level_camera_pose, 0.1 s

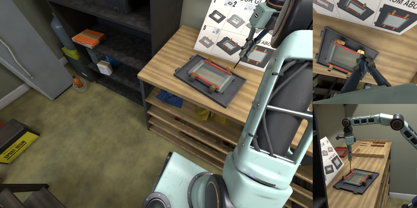R 404 370 507, 0 100 0, 100 0 -2, 4. Base. Head 30 58. Camera 1392, 0 85 53, 100 0 0
R601592377500600500600500498004 B500500500 E500500

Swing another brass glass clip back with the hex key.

R601594375500600500600500498000
